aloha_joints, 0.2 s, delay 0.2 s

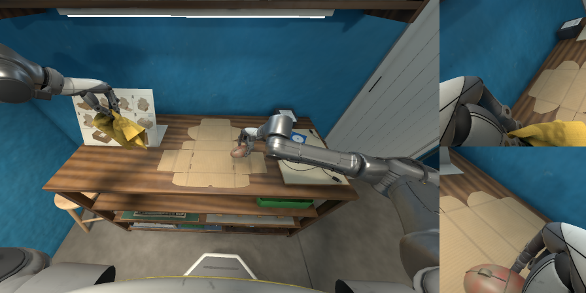R joints 49 50 -62 122 40 -64 66, 593 -81 915, -8 19 -98, 93 36 -1, 32, tips 13 17 134, 16 81 135, 7 48 68, -11 47 60. L joints 38 107 -33 130 96 -39 15, 542 386 1133, 12 -6 -99, -86 49 -13, 0, tips 17 -42 135, 27 -53 136, 4 -52 136, -11 -51 131. Torso joints 732. Base. Head 3 47. Camera 134 5 1430, 67 3 -74, 5 -100 0
[0.672, 1.875, -0.579, 2.264, 1.675, -0.683, 0.262, 0.00, 0.017, -0.042, 0.135, 0.027, -0.053, 0.136, 0.004, -0.052, 0.136, -0.011, -0.051, 0.131, 0.857, 0.874, -1.076, 2.136, 0.696, -1.121, 1.144, 0.31, 0.013, 0.017, 0.134, 0.016, 0.081, 0.135, 0.007, 0.048, 0.068, -0.011, 0.047, 0.060, 0.732, 0.000, 0.000, 0.000, 0.046, 0.827]

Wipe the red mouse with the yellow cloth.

[0.855, 1.549, -0.602, 2.397, 1.397, -0.941, 0.549, 0.00, 0.023, -0.085, 0.112, 0.018, -0.030, 0.123, 0.006, -0.039, 0.128, -0.011, -0.052, 0.131, 0.834, 0.625, -1.133, 2.085, 0.400, -1.432, 1.514, 0.17, 0.017, 0.046, 0.127, 0.019, 0.053, 0.128, 0.007, 0.048, 0.068, -0.011, 0.046, 0.060, 0.732, 0.000, 0.000, 0.000, 0.046, 0.827]
